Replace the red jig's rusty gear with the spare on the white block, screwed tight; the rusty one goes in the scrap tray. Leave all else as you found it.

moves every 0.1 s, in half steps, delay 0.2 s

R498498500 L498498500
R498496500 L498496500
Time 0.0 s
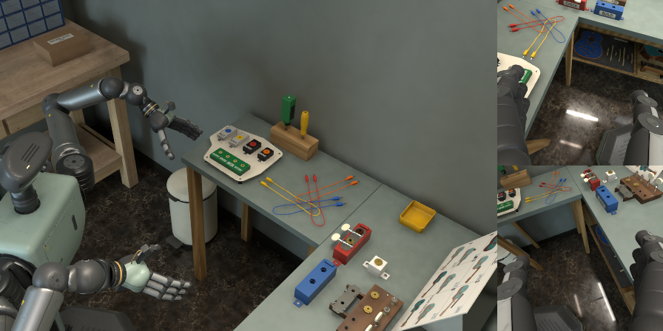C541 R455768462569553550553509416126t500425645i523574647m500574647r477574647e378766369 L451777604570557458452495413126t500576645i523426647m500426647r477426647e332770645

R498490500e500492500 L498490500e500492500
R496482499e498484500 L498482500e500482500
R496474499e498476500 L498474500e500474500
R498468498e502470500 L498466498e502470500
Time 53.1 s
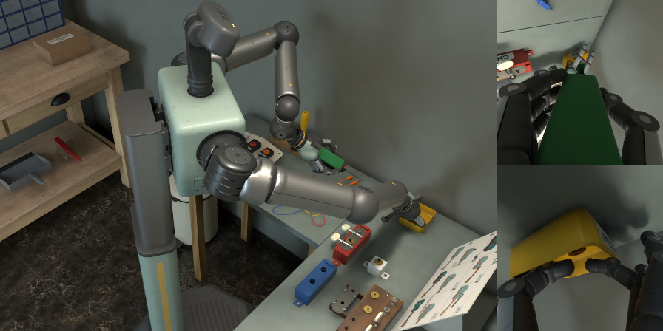C541 R655826569555575538461483590012t500484629i523583643m500514631r477584642e575733489 L578779584580560500540447575036t500527644i523476646m500473646r477476646e533698647

Ri500509493r500510492
Ri500506495r500506495
Lt500470488m500520493
Rr500502498
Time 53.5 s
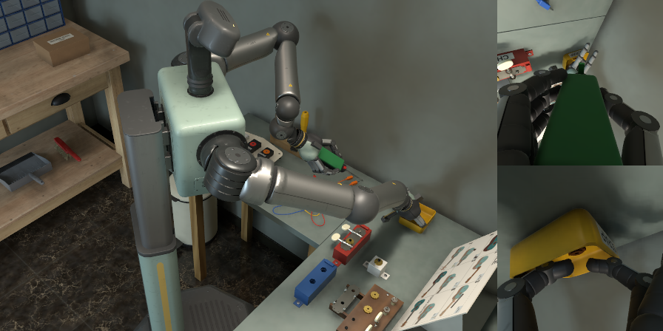C541 R655826569555575538461483590013t500484629i523600632m500515631r477599632e575733489 L578779584580560500540447575036t500527644i523476646m500473646r477476646e533698647

hold
hold
R496498497
R497496495
hold
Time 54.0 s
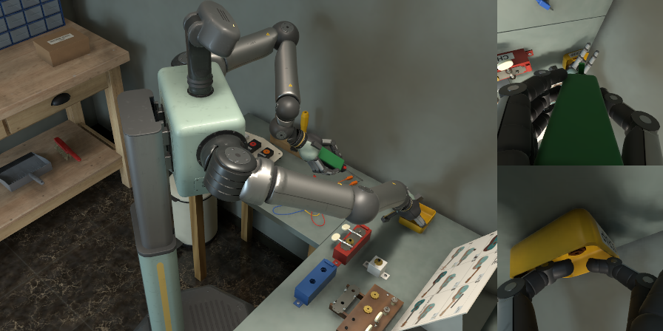C541 R655826569555575538461483590013t500484629i523602629m500515631r477602629e575733489 L578779584580560500540447575036t500527644i523476646m500473646r477476646e533698647

hold
hold
R496490499
R496480499
R498458498
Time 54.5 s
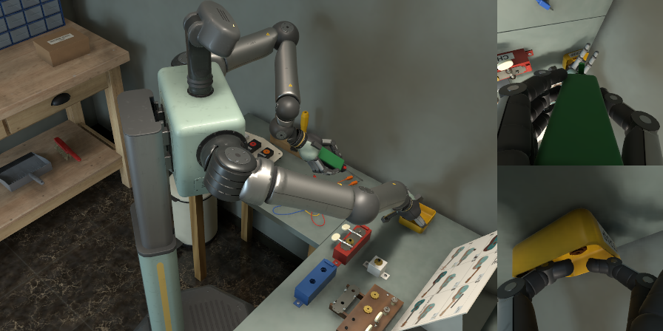C541 R655825568555575538460483590013t500484629i523602629m500515631r477602629e576732488 L578779584580561500540447575036t500527644i523476646m500473646r477476646e533698647

R495438495
R479426477499506508500e513450466
R459426451498514516500e510446447
R442446431495522521500e503458442
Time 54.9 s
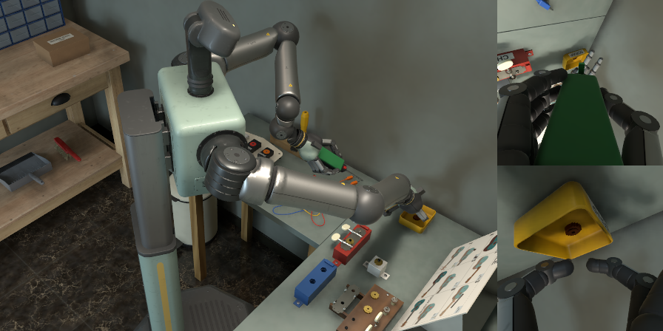C541 R653814566554576537463483591013t500484629i523602629m500515631r477602629e578725481 L578779584580560500540447575036t500527644i523476646m500473646r477476646e533698647

R430472415492526527500e498470447
R427488410491530533500
R427494410491532535500
R425500410490534537500
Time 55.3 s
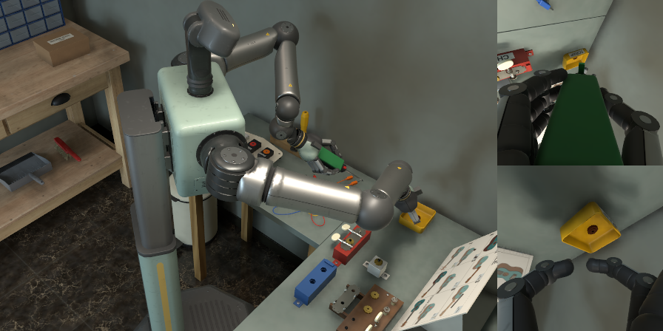C541 R639806549544587524484482597013t500484629i523602629m500515631r477602629e577717468 L578779584580560500540447575036t500527644i523476646m500473646r477476646e533698647

R425502408490534537500
R425504408490534539500e494486473
R425506408490534539500e492492473
R432508415490534537500e493498479
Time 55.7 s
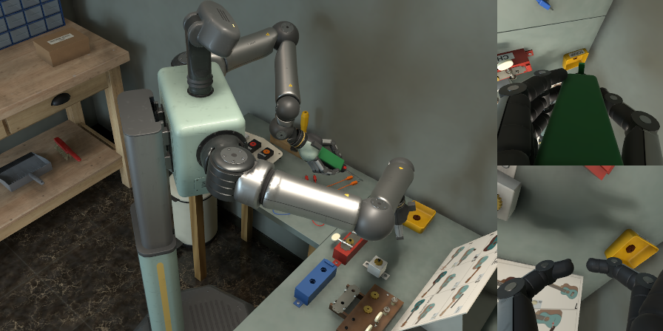C541 R623807528523597509513487598013t500484629i523602629m500515631r477602629e575715459 L578779584580560500540447575036t500527644i523476646m500473646r477476646e533698647

R437518424491530533500e496490485
R459528449492520523500e497496493
R481534477496510512500e503508509
R493524495e504512513
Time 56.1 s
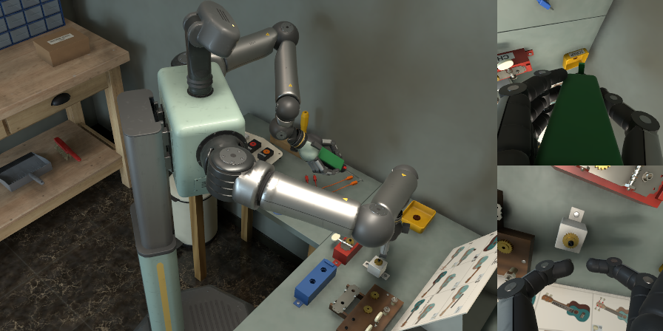C541 R611811512503600501535498594013t500484629i523602629m500515631r477602629e573714453 L578779584580560500540447575036t500527644i523476646m500473646r477476646e533698647

R496506501500502502500
hold
R496498499
hold
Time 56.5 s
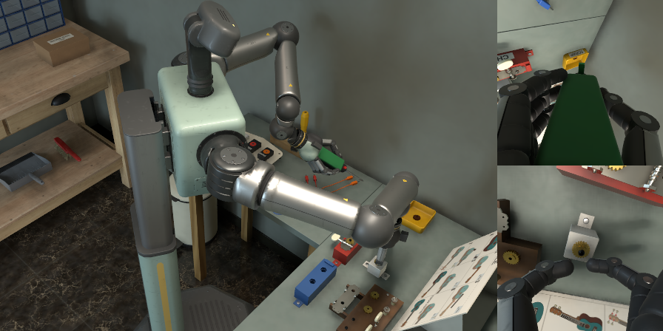C541 R610814512500600500537500593013t500484629i523602629m500515631r477602629e574715454 L578779584580561500540447575036t500527644i523476646m500473646r477476646e533698647

hold
R500510502
R500522502
R498524502
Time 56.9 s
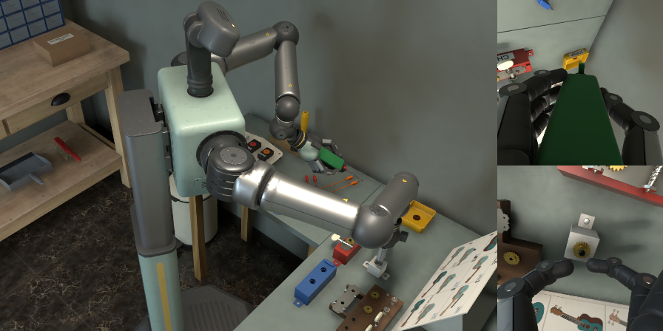C541 R610815512500600500537500593013t500484629i523602629m500515631r477602629e574715455 L578779584580561500540447575036t500527644i523476646m500473646r477476646e533698647

R498522502
R498516502
R498508500
R498504500
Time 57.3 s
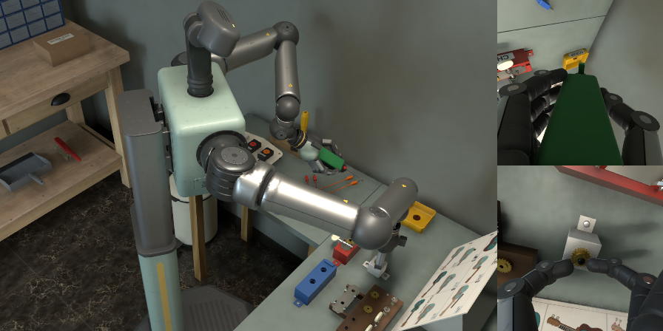C541 R610820512500600500537500593013t500484629i523602629m500515631r477602629e574718456 L578779584580561500540447575036t500527644i523476646m500473646r477476646e533698647

hold
hold
Rt500501500m500498500
Rt500505500m500495500
hold
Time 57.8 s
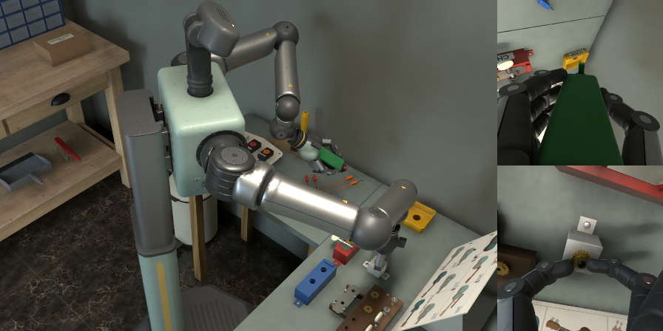C541 R610821512500600500537500593013t500484629i523602629m500514630r477602629e574718456 L578779584580560500540447575036t500527644i523476646m500473646r477476646e533698647

Rm500501500
Rt500500499m500497498
Rt500502498i500496503m500494497r500496503
Rt500503497i500494505m500490495r500494505
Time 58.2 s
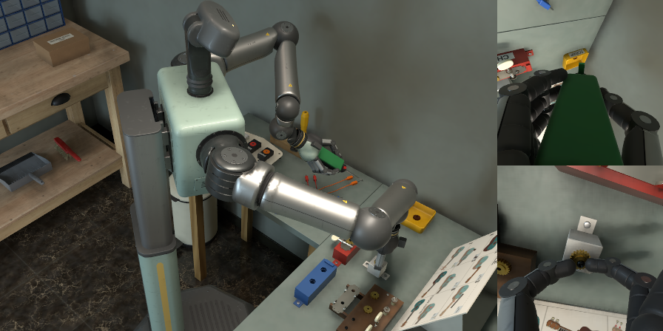C541 R610821512500600500537500593010t500486629i523602629m500514631r477602629e574718456 L578779584580560500540447575036t500527644i523476646m500473646r477476646e533698647

Ri500494505r500494505
Ri500494505r500494505
Rt500505498i500494505r500493505
Ri500493504r500493504
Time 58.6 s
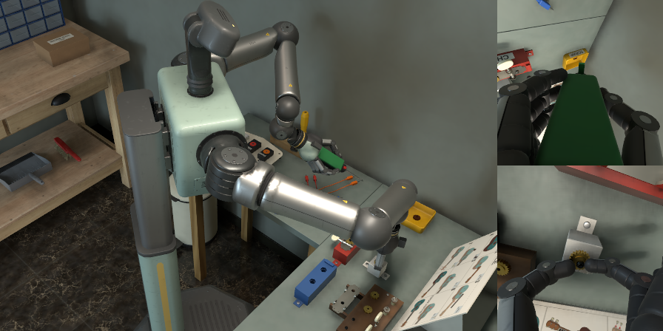C541 R610821512500600500537500593010t500485629i523596635m500513630r477596635e574718456 L578779584580561500540447575036t500527644i523476646m500473646r477476646e533698647

Ri500493504r500493504
Ri500493504r500493504
Ri500493504r500494504
R498498502i500493504r500494503
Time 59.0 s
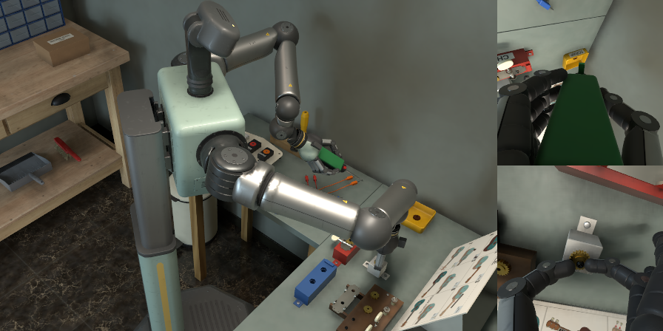C541 R610821512500600500537500593010t500485629i523587640m500513630r477587640e574718456 L578779584580560500540447575036t500527644i523476646m500473646r477476646e533698647

R498494502i500493504r500494503
R498488500i500495503r500494503
R498480500
R498462502
